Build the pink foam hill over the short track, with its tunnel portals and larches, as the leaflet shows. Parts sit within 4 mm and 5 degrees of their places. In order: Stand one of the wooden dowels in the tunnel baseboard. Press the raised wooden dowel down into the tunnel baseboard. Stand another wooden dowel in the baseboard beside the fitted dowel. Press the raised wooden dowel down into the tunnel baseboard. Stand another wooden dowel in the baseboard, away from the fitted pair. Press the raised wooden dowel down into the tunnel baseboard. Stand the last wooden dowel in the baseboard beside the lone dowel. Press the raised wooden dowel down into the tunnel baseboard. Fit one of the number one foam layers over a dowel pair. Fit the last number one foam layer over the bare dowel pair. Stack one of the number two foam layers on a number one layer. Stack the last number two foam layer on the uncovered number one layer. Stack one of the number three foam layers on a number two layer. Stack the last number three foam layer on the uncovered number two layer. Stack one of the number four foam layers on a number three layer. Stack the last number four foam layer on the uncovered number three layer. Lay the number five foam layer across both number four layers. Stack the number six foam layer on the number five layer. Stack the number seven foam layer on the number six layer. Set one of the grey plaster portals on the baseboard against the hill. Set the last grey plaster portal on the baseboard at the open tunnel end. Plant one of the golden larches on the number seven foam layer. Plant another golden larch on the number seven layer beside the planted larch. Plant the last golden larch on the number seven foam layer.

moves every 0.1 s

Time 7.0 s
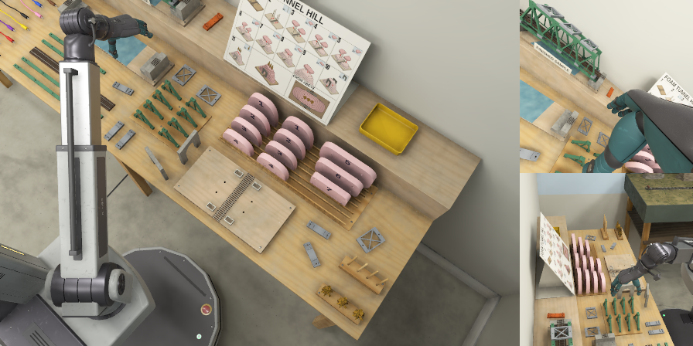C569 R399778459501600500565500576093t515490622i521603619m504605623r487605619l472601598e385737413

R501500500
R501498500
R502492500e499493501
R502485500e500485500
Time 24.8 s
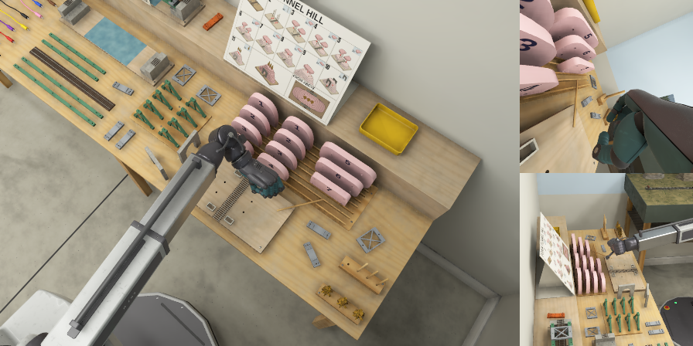C569 R503824354511584446593472475006t517529604i518564605m506537587r491531579l482532570e462783363

R513508495517522497500t500502500
R513508495517523497500t500502499i500497499m500499499r500500498l501500499
R513508495516524496500t500501500i500500499m499500500r500500499l501500500
R513508494515524496500t500501500
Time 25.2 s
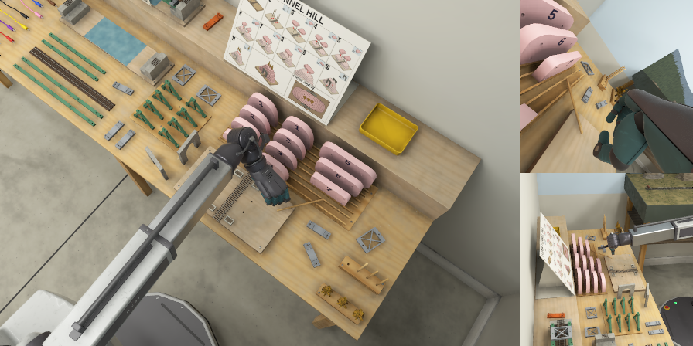C569 R509828352500596471574480435003t517531604i518562604m506536586r491532578l482532570e473781361

R513509495514524497500t500501500i500501500m500500501
R513509494513525497500
R512508495511525497500
R511508495510524497500
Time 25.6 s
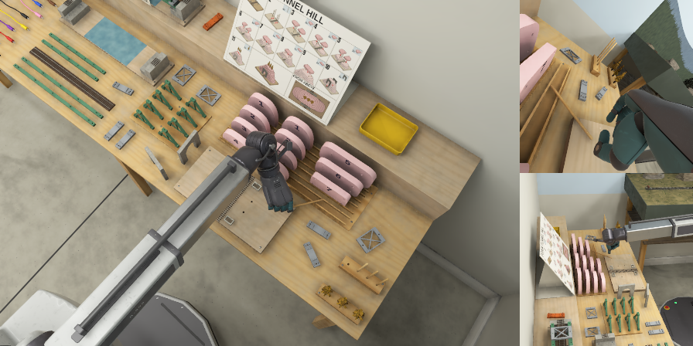C569 R514832351498600491544493411003t517532604i518563604m506536587r491532578l482532570e485781359

R509507497508519498500
R506506498506513499500
R503503499503506499500
hold
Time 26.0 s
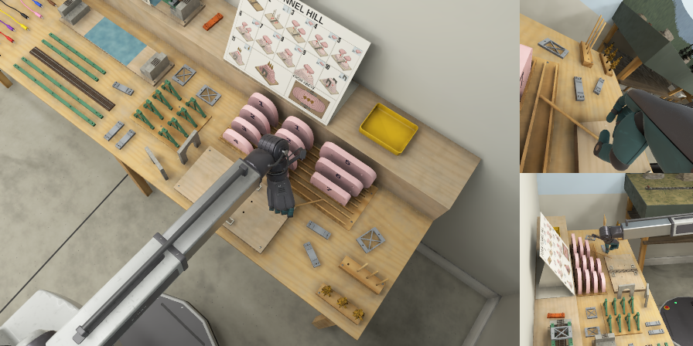C569 R516835350499600500525500403003t517532604i518563604m506536587r491532578l482532570e491781357

R501500499500500500500
hold
R501500500
hold
hold
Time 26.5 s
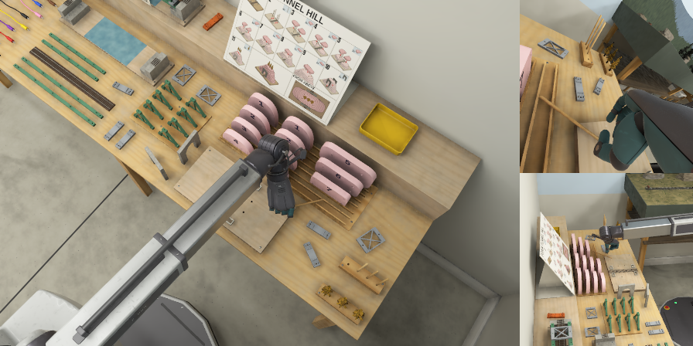C569 R517835350499600500525500403003t517532604i518563604m506536587r491532578l482532570e492781357

hold
R501508500500499500500
R501516501
R501520501500498500500
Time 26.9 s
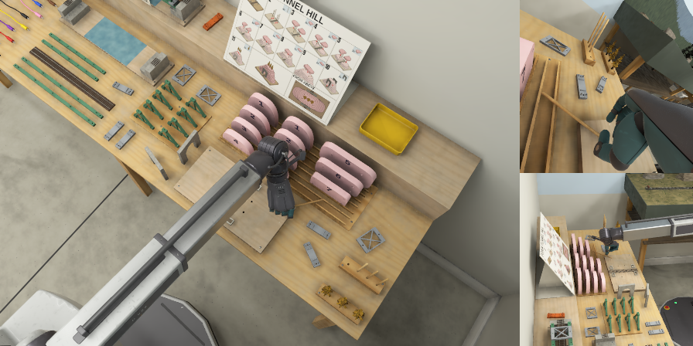C569 R517839351499600500526500403003t517532604i518563604m506536587r491532578l482532570e491784357

R501521501499498500500
R501519500
R501517500
R500511500
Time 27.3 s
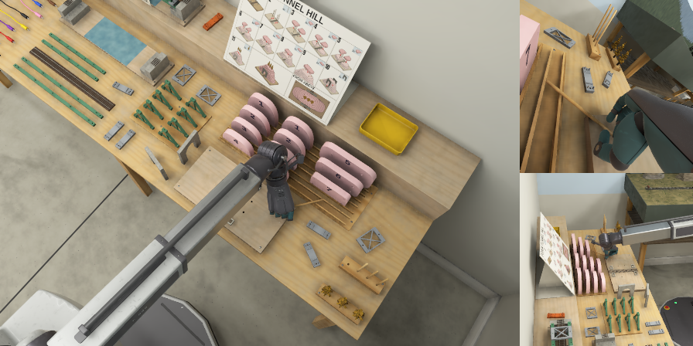C569 R517847351500600499527499404003t517532604i518563604m506536587r491532578l482532570e491791358

hold
hold
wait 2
R501501500
hold
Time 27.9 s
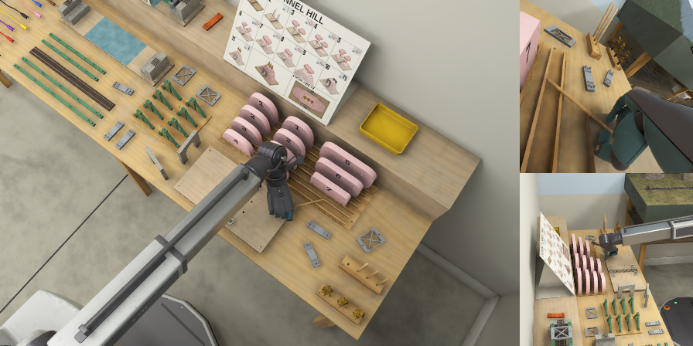C569 R517848351500600499527499404003t517532604i518563604m506536587r491532578l482532570e491792358

R501501499
R501501499
hold
R500501500
R500502500
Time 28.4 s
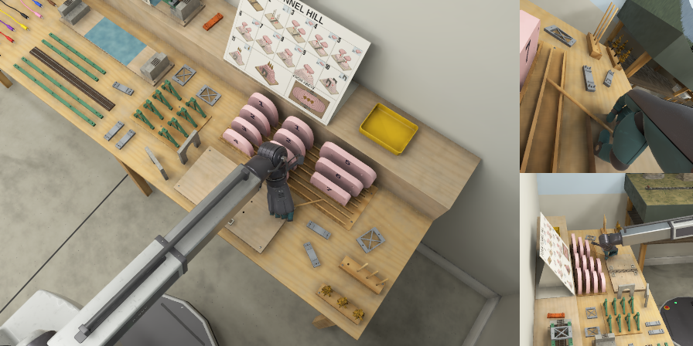C569 R517848351500600499527499404003t517532604i518563604m506536587r491532578l482532570e491793357

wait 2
Rt500501500i500499500
Rt500505500i500496500
hold
Rt500504500i500496500
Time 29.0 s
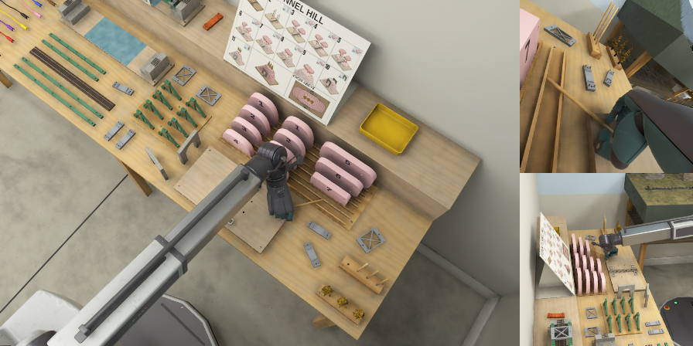C569 R517848351500600499527499404000t517535604i519560604m506536587r491532578l482532570e491793357

Rt500502500i501496499
Rt500502500i501496499
Rt500502500i501496499
Rt500503500i500496499
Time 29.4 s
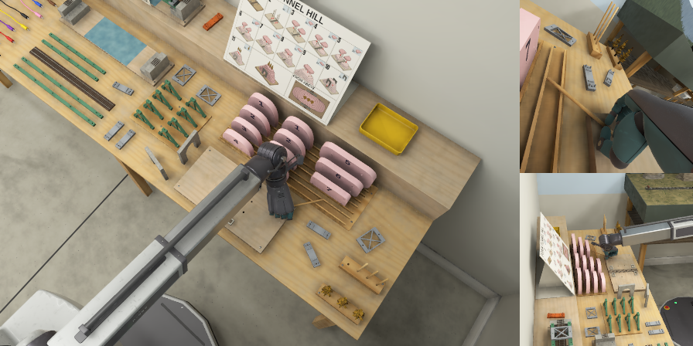C569 R517848351500600499527499404000t517538604i520556603m506536587r491532578l482532570e491793358

Rt500503500
Rt500499499i500499499
R501501500t501502497i501498498m500499497r500499497l501500499
Ri501497498m500498496r500499496l501499497
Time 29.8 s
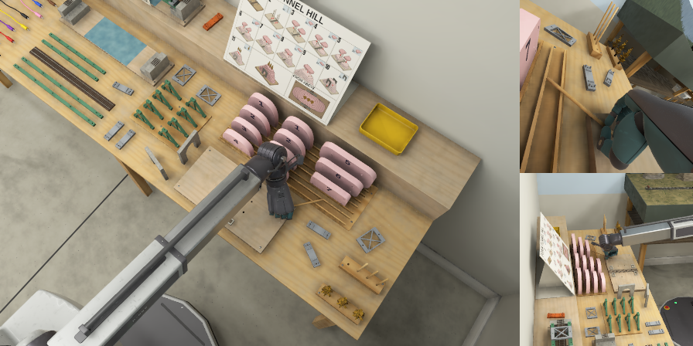C569 R517849351500600499527499404000t517539603i520554602m506536586r491531578l482532570e491793358

Rt500503499m500498496l501499496
R500501500t500504499i500497499m500498496r500499496l501499496
Rt500505498i500496498m500498496r500499496l502500496
Rm500499496r500499496l502500496
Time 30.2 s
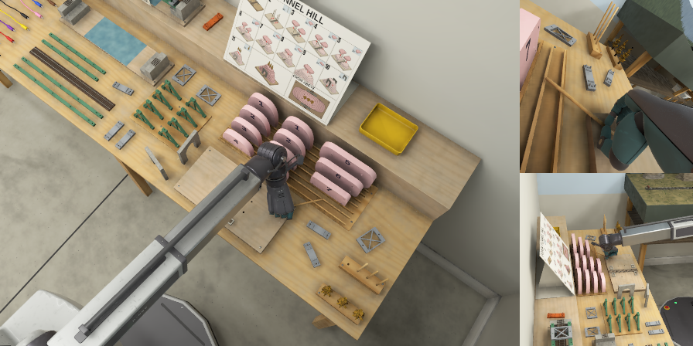C569 R517849351500600499527499404000t518539603i520554602m506534582r491530574l483531565e491793358

Rm500499496r500499496l501500496
Rm500499496r500499496l501500496
Rm500499496r500499496
Rm500499496r500499496l500500497
Rm500499496r500500496
Rm500500497r500500496
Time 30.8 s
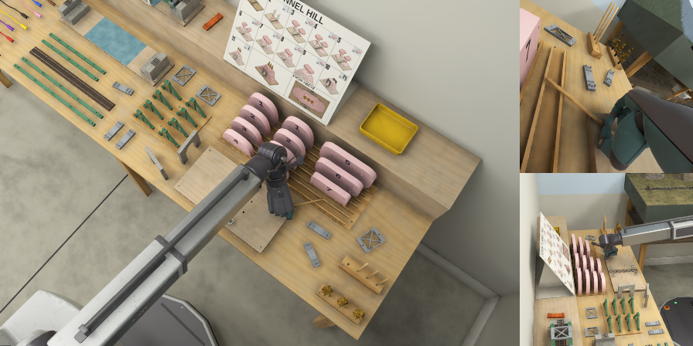C569 R517849351500600499527499404000t517539603i520554602m507532574r492528567l483531558e491793358

hold
Rm500501498r500500497
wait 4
R501498500
R501494500
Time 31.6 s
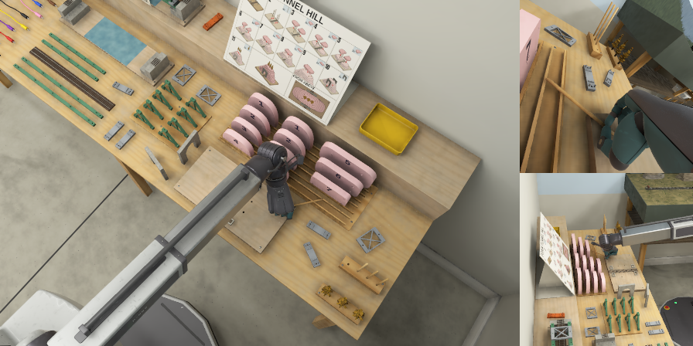C569 R517848351500600499527499404000t517539603i520554602m507532571r492528565l483531557e491793358

R501491499
R500490499
R500490500
R500490500
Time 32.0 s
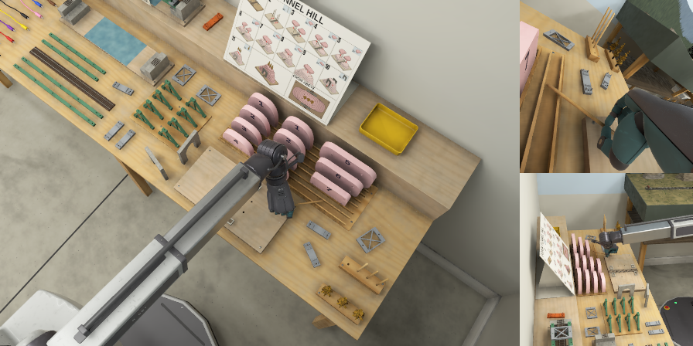C569 R517844351500600499527500404000t517539604i520554602m507532571r492528565l483531557e491789357

R501491500
R501491500
R501491500
R500491500
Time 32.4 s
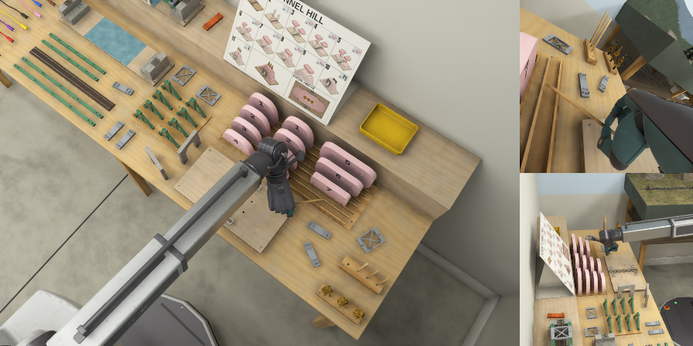C569 R517840351500600499527499404000t517539604i520554602m507532571r492528565l483531557e491786357

hold
hold
R501500500500499500500
hold
